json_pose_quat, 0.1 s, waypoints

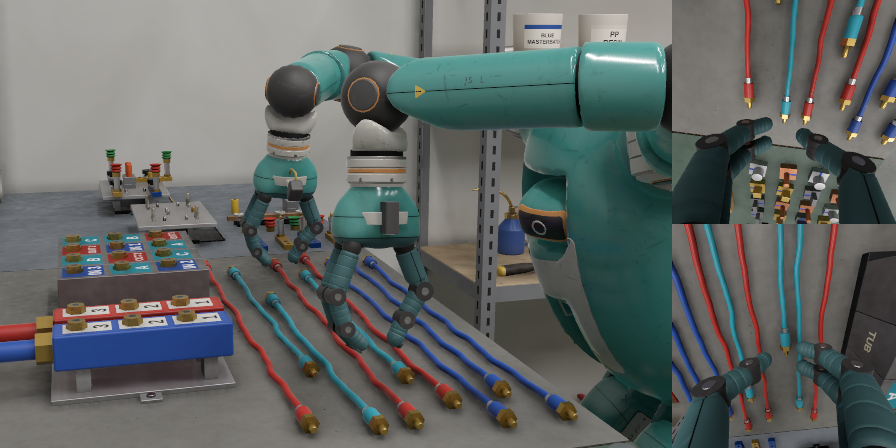R 536 -14 83, 8 -14 -99, 99 13 6, 26, tips 0 -22 145, 12 21 146, -12 21 146. L 481 408 99, 3 15 -99, -98 -17 -6, 25, tips 0 22 145, 12 -21 147, -12 -21 147. Base. Camera 661 1282 395, -15 -97 -20, -99 16 0
{"right": {"position": [0.536, -0.014, 0.083], "rotation": [0.074, 0.659, 0.748, -0.027], "gripper": 0.026, "thumb": [0.000, -0.022, 0.145], "index": [0.012, 0.021, 0.146], "middle": [-0.012, 0.021, 0.146]}, "left": {"position": [0.481, 0.408, 0.099], "rotation": [0.069, -0.765, 0.639, 0.037], "gripper": 0.025, "thumb": [0.000, 0.022, 0.145], "index": [0.012, -0.021, 0.147], "middle": [-0.012, -0.021, 0.147]}, "base": [0.000, 0.000, 0.000]}

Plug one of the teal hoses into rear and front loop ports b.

{"right": {"position": [0.536, -0.014, 0.079], "rotation": [0.075, 0.656, 0.750, -0.027], "index": [0.012, 0.021, 0.147], "middle": [-0.012, 0.021, 0.147]}, "left": {"position": [0.481, 0.408, 0.093], "rotation": [0.072, -0.762, 0.643, 0.037]}}
